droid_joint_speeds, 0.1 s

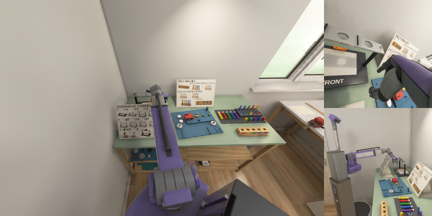R joints 39 94 79 -25 -66 46, 517 -460 1021, 1 0 -100, 16 -99 0, 26, tips 15 17 122, 15 80 123, 6 36 87, -8 31 78, -18 32 70. Torso joints 683. Base. Head -49 44. Camera 10 108 1667, 48 -54 -69, -75 -66 0

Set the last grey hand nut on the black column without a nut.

[0.38, -0.10, 0.009, 0.03, 0.08, 0.02, 0.74, 0.000, 0.000, 0.000, 0.000, 0.000, 0.000, 0.000, 0.000, 0.000, 0.000, 0.000, 0.000, 0.000, 0.000, 0.000, 0.000, 0.000, 0.000, 0.00, 0.00, 0.00]
